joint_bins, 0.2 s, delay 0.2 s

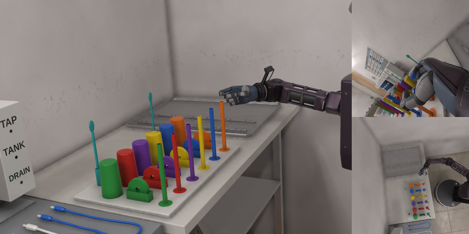R joints 58 37 -45 69 142 -54 18, 586 -74 173, -34 94 10, 94 35 -5, 29, tips 12 11 91, 13 69 91, 5 37 62, -8 34 55, -18 33 50. Torso joints 525. Base. Camera -415 994 555, 74 -61 -29, -66 -75 -9

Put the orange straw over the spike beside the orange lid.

done
